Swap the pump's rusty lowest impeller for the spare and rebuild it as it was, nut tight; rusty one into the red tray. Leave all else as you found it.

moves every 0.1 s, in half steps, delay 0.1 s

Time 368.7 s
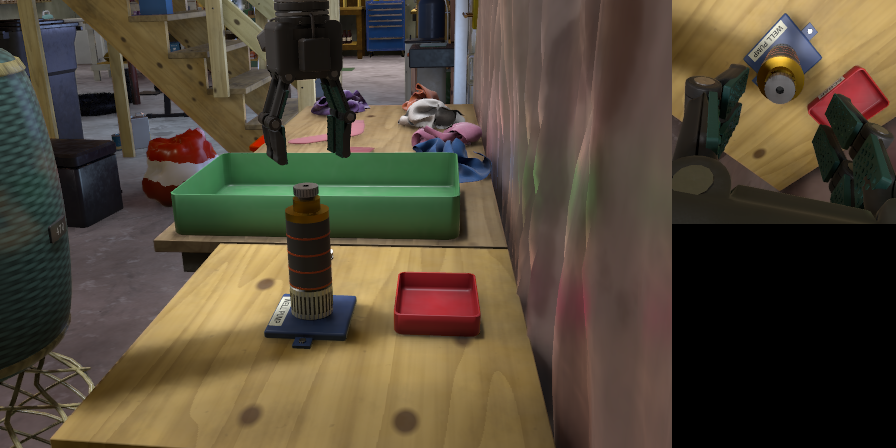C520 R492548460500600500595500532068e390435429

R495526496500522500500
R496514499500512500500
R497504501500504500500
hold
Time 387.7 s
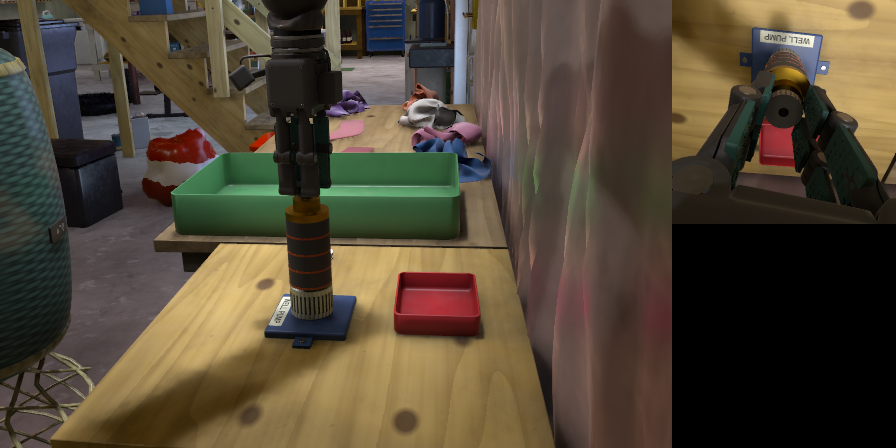C520 R491557460500600500525500597028e406458386

R502498501502398501500
R502498501500396500500e527554455
R502498501500396500500
R502496501502398501500e525552462
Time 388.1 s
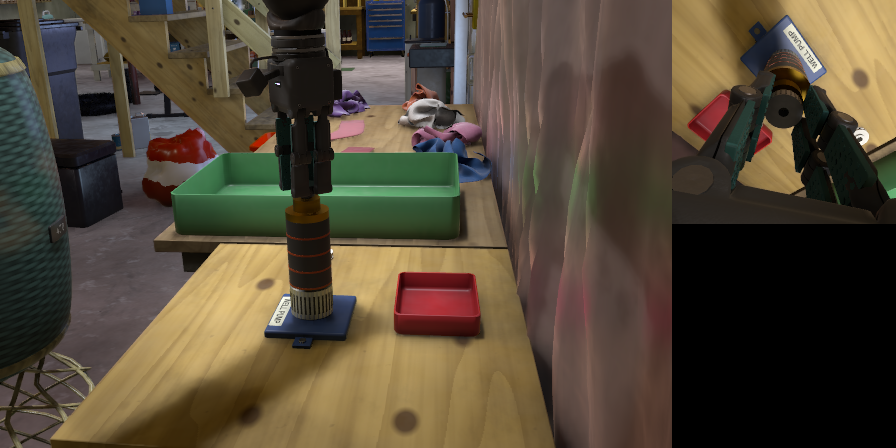C520 R491557460500600500449500586028e412470375

R502496501502398501500
R502496501502398501500e522546470
R502496501502398501500
R502496501502396501500e519544477
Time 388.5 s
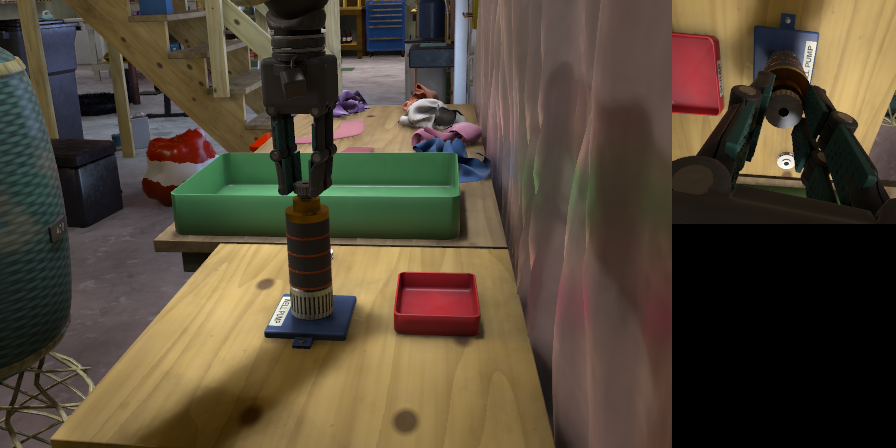C520 R491557459500600500403500525028e416480367

R502496501502396501500
R502496501502398501500e520540482
R501496503499398502500
R501494503499398502500e518536485
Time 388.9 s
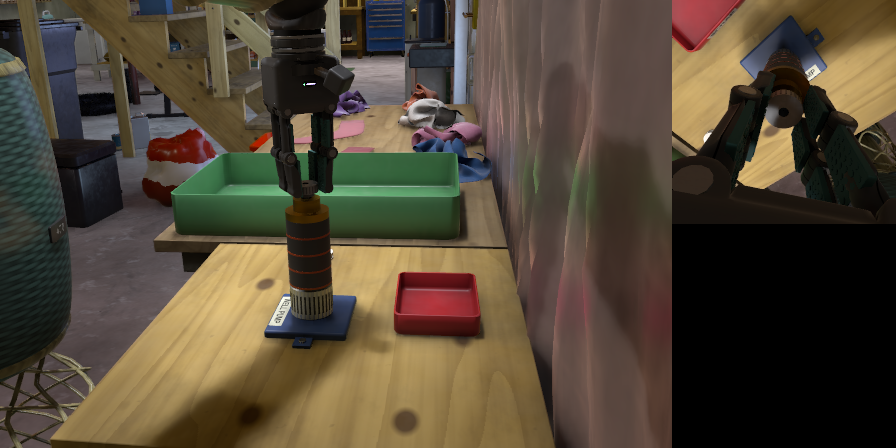C520 R491557459500600500414500450028e420489363

R501494503501396503500
R500494500501396503500
R499494502500398500500e516530491
R499494502500398500500
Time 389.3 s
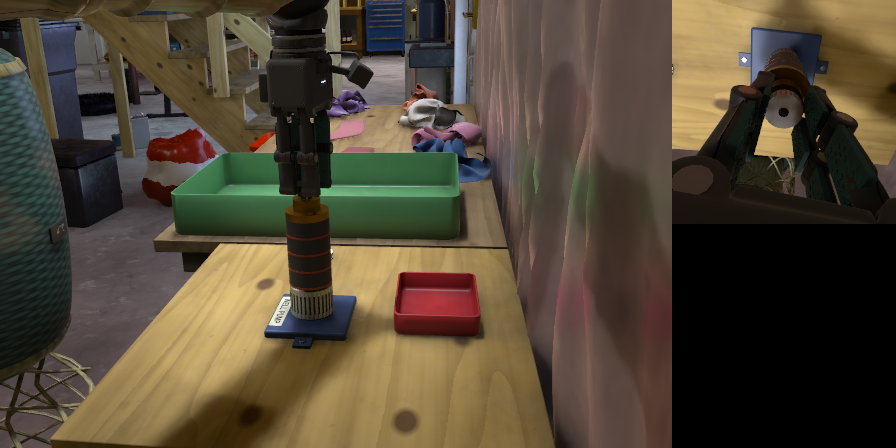C520 R491556459500600500466500406028e424496360

R499494502500398500500
R499494502500396500500e514528492
R500492500500396500500
R500492500500404500500
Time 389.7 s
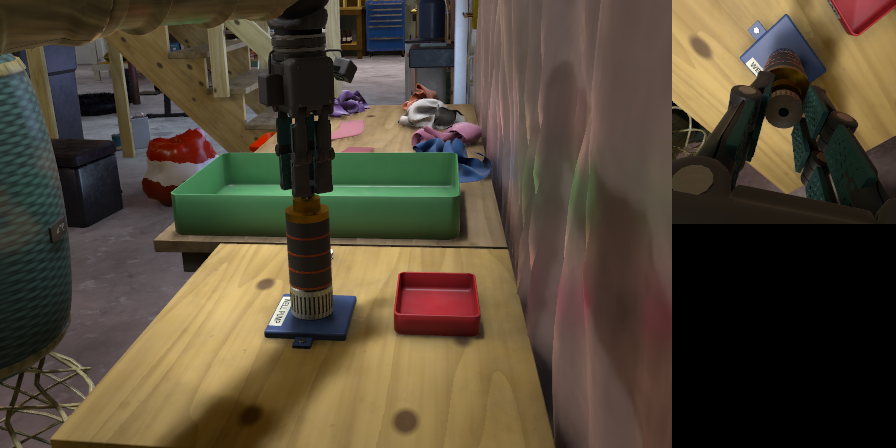C520 R491556459500600500551500414028e427503358

R500492500500442500500
R500492500500480500500
hold
hold
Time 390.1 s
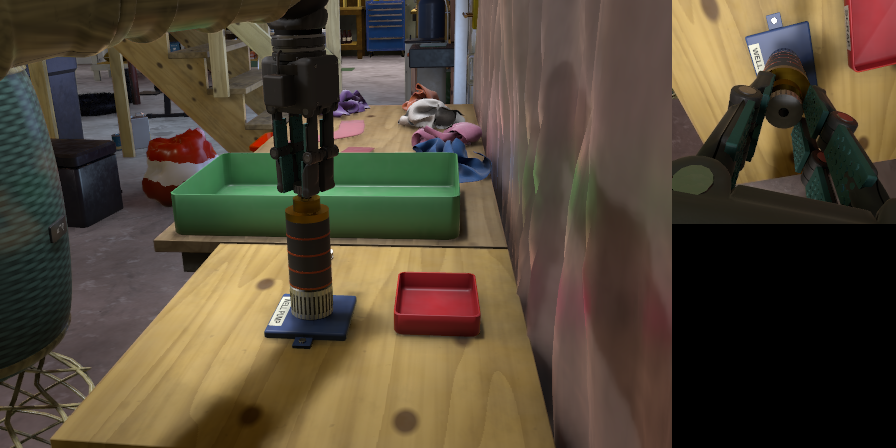C520 R491556460500600500578500438028e428506357

R500494500500546500514e497492503
R500494500500590500500
R500494500500604500500e489474507
R499498502500604500500
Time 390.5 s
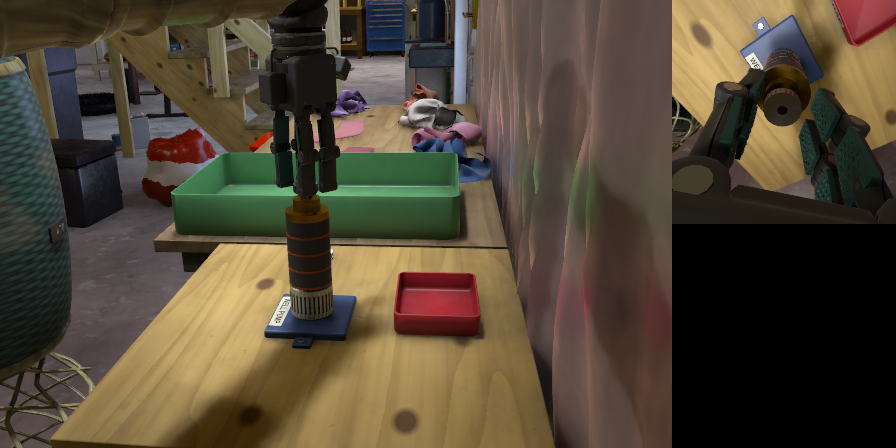C520 R491556459500600500545500411042e427504358

R499502502500602500500
R499500502500602500500e488472510
R499500502500604500500
R500500500500604500500e487470512
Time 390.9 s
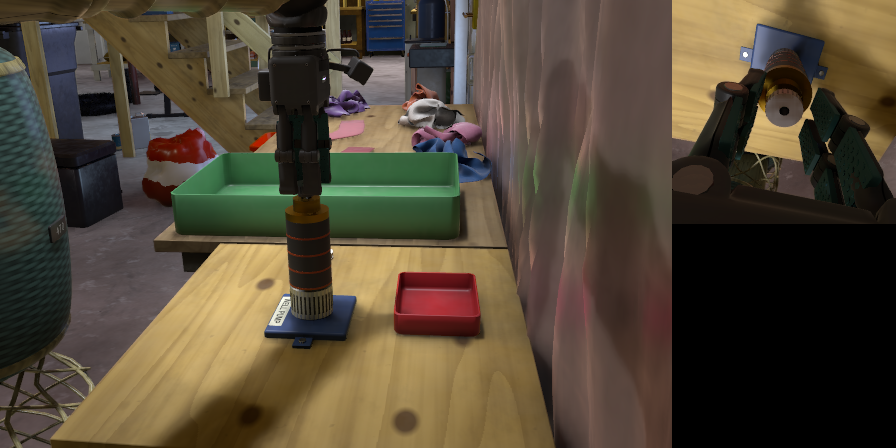C520 R491556460500600500469500405042e424497360

R500498500500604500500
R499500502500606500500e486466516
R499500502498606499500
R500500500498608499500e483464517
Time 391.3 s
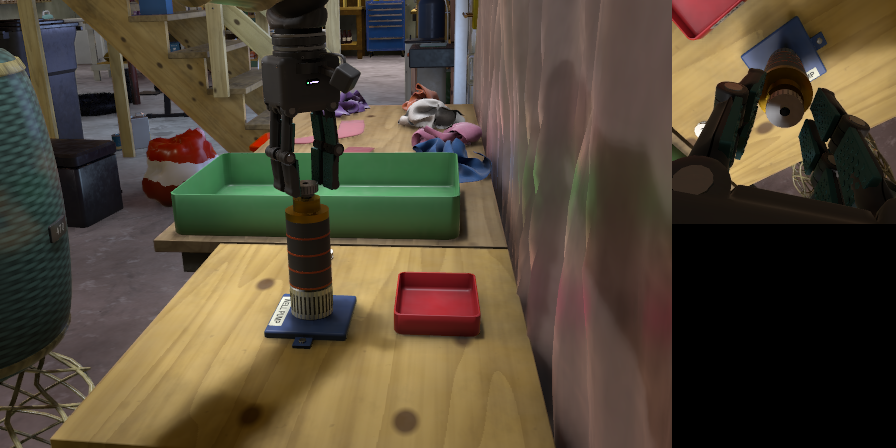C520 R491556460500600500410500457042e421490362

R499498502500608500500
R499500502500608500500
R499498502500608500500e480458525
R499498502500608500500
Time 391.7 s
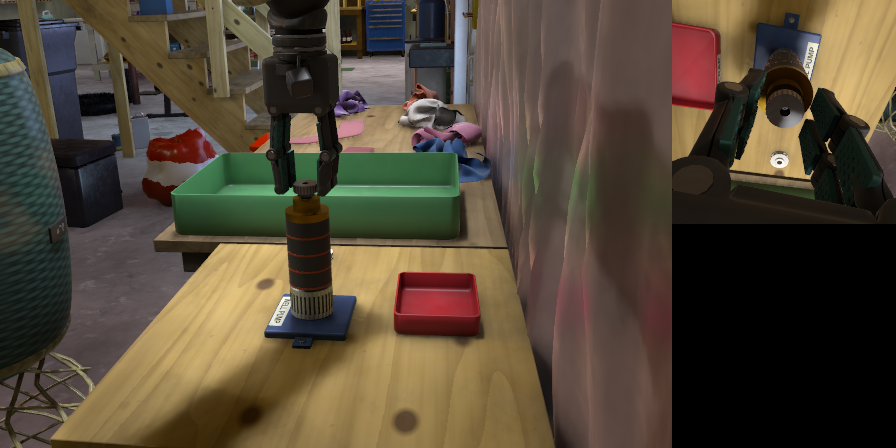C520 R491556460500600500407500537042e417481367

R500500500500608500500e478454530
R500500500498608499500
R499500502498608499500e475448540
R499498502500608500500
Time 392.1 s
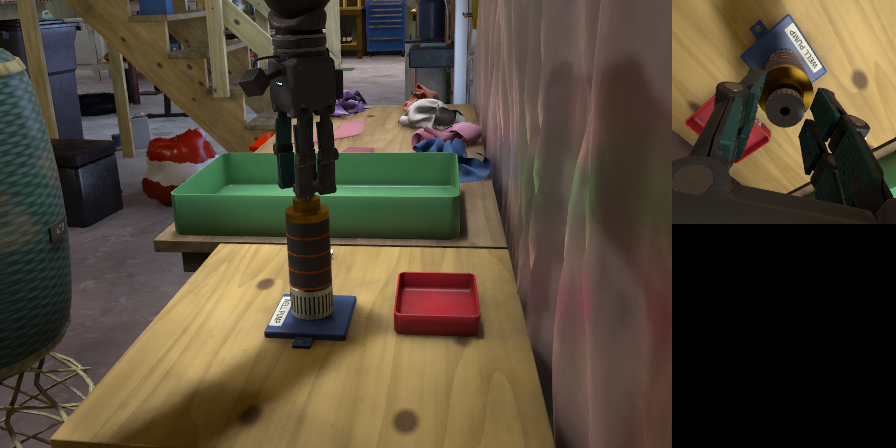C520 R491557460500600500465500594042e412471374

R500500500500606500500e474448548
R500498500498606499500
R499498502498608499500e470444564
R499498502500608500500
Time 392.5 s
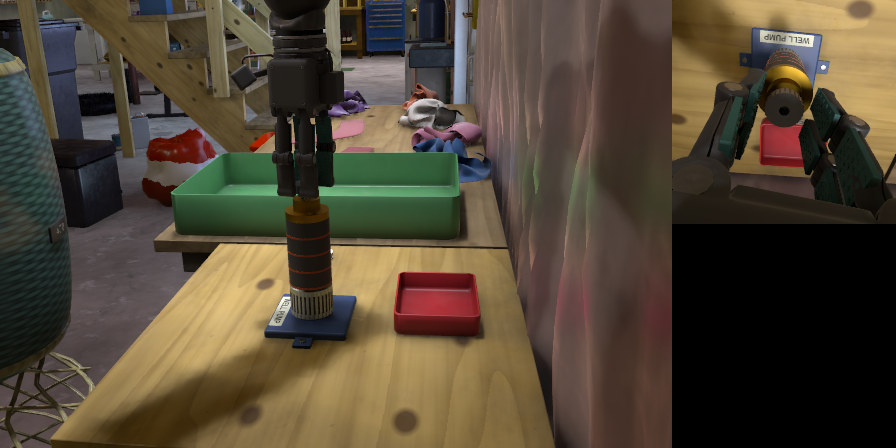C520 R491557460500600500545500589042e406459385

R500500500500608500500e471446574
R500500500498608499500
R499500502498606499500e471448590
R499498502500606500500
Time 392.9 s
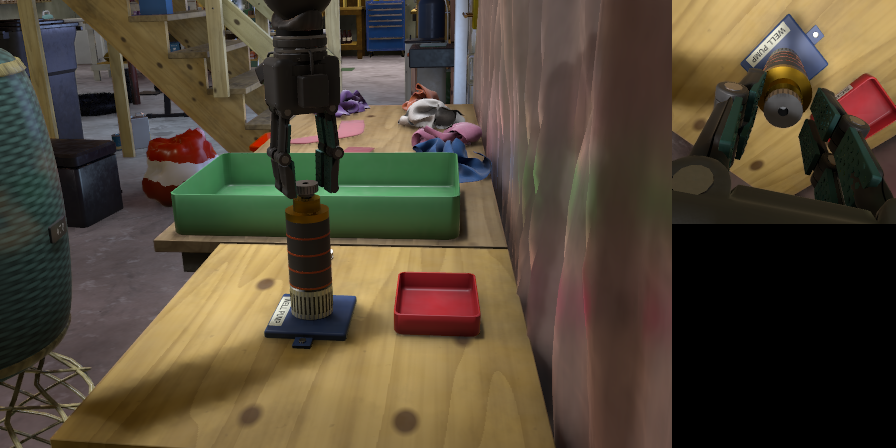C520 R491557460500600500596500527042e400447403

R500500500500608500500e474458599
R500500500498608499460
R499500502498584499460e482474585
R499498502499546497460
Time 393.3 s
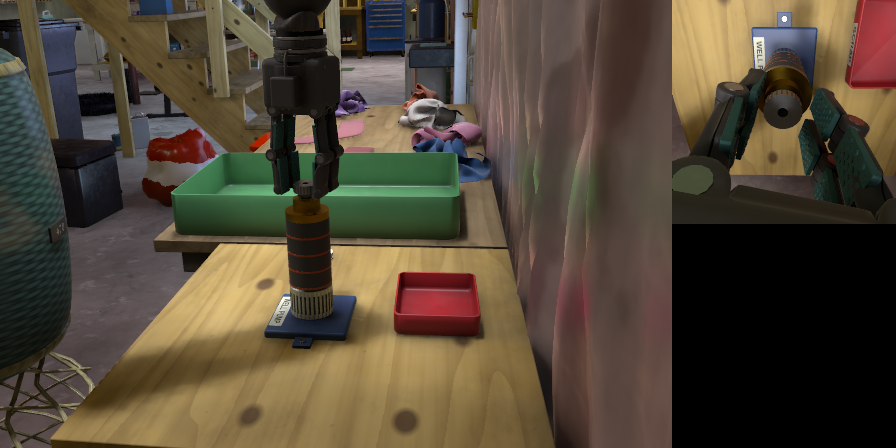C520 R491557460499600500590501457041e395437425

R499500497500518500500
hold
hold
hold
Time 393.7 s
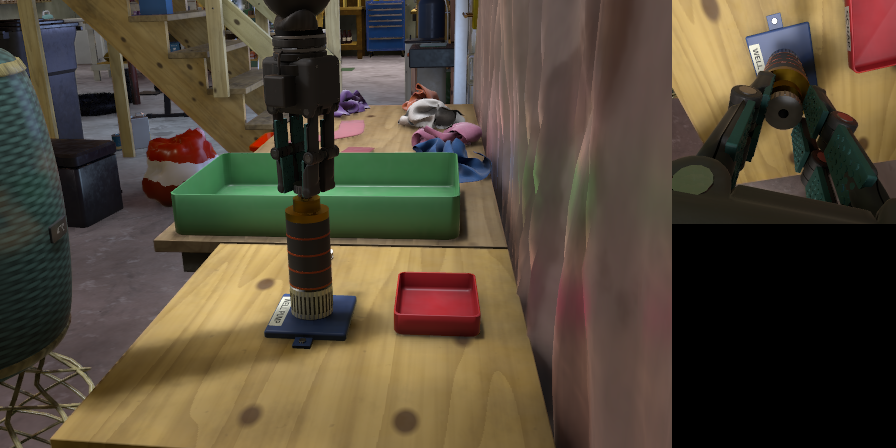C520 R491557460500600500578500438027e394436431

hold
R500500500500456500500
R500500500500412500500e517524408
R501500498500396500500
R501500498502396501500e525542392
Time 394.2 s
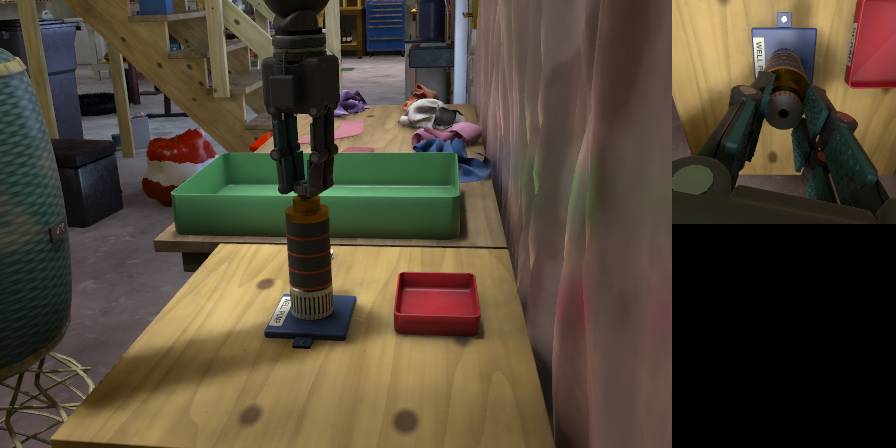C520 R491557460500600500594500466027e395438422

R501498498502396501500e527548393
R501498498502396501500e528552400
R503498499502396501500
R503498499500396500500e530558417
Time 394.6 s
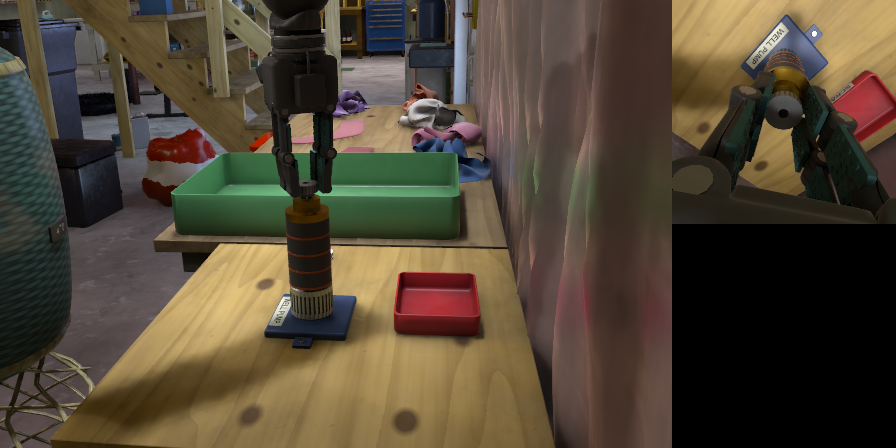C520 R491557460500600500591500542027e400447401

R503498499500396500500
R503498499502396501500e530558430
R503498499500396500500e532558437
R503498499500396500500
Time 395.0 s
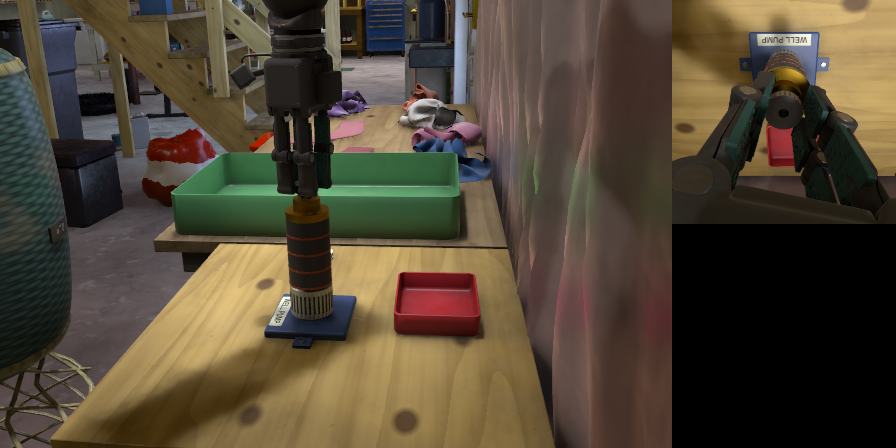C520 R491557460500600500535500594027e406459385

R504498501502396501500e527556448
R504496501502396501500
R504496501503396499500e524554458
R504496501503396499500
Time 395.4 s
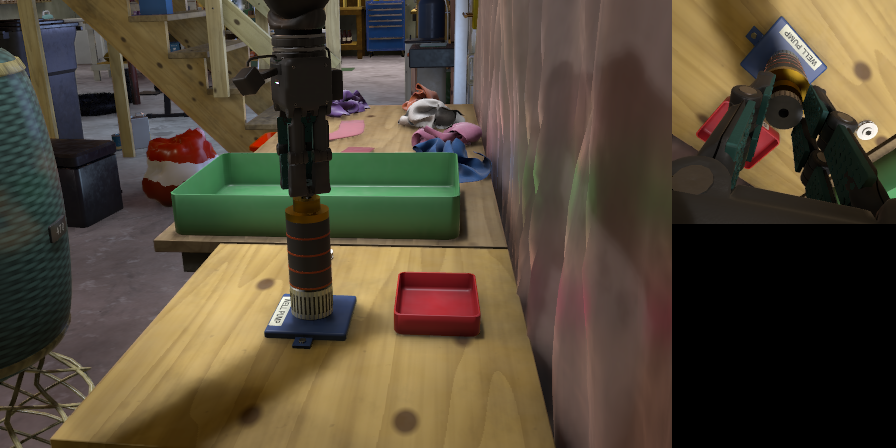C520 R491556459499600499459500591027e412470374

R502496501503394499500e523552466
R501496503502396501500
R501496503502396501500e521548472
R501496503502396501500
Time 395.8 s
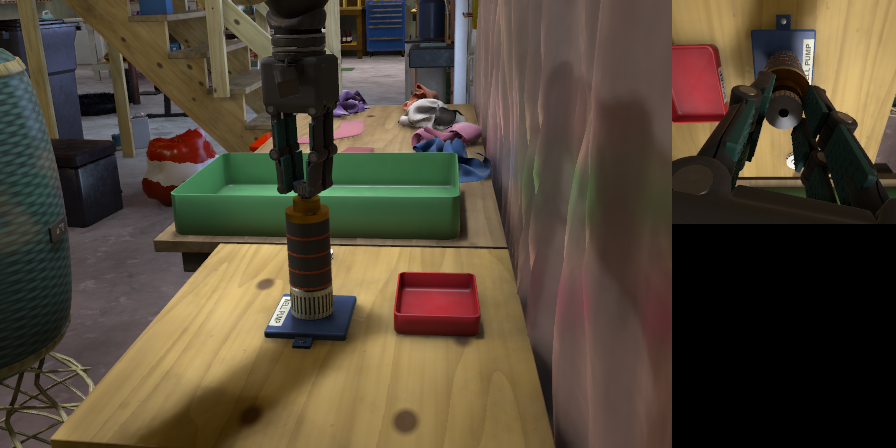C520 R491556459500600499406500535027e417480367

R501496503502396501500
R501494503502396501500e518542479
R501494503502396501500
R501494503501394503500
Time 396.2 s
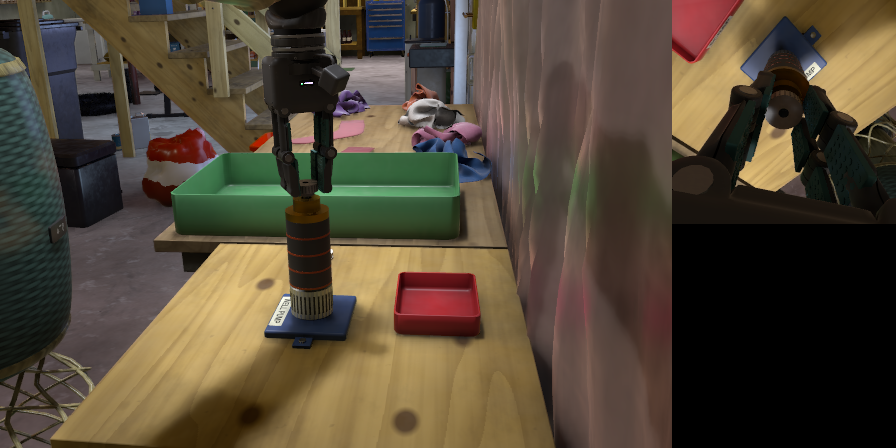C520 R491556459501600499409500459027e421489363

R499494502501394503500e517536487
R499494502502396501500
R499494502502396501500e516532491
R499494502500398500500
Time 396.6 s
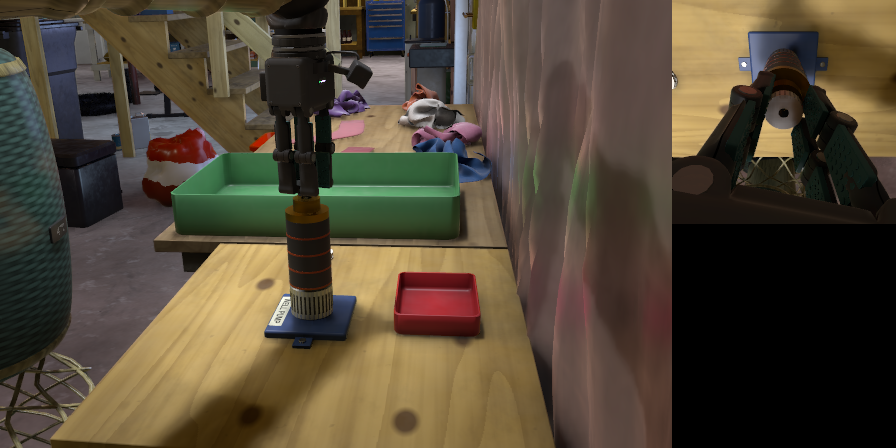C520 R491556459500600500456500410027e424497360

R499494502502398501500e512530490
R499492502502398501500
R500492500500398500500e513528494
R500492500500404500500e513528494
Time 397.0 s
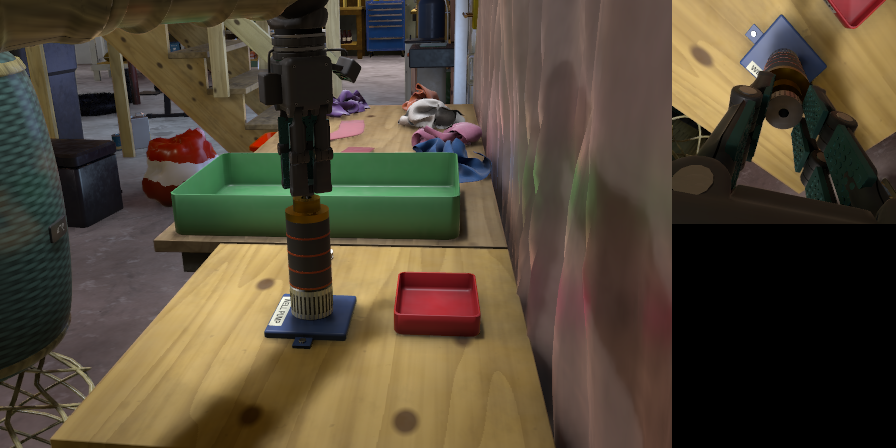C520 R491556460500600500542500409027e427503358

R500492500500440500500
hold
hold
hold
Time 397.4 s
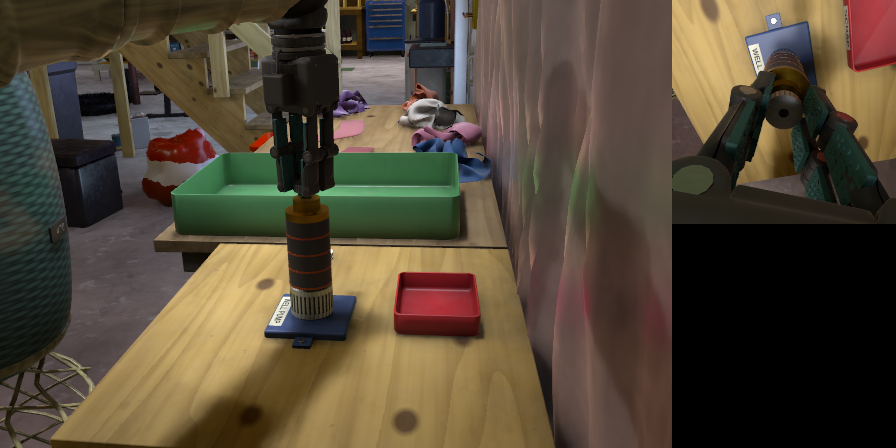C520 R491556460500600500578500437027e429507357

R500492500500544500515
R500494500500588500500
R500496500499604502500e489474507
R500500500499604502500
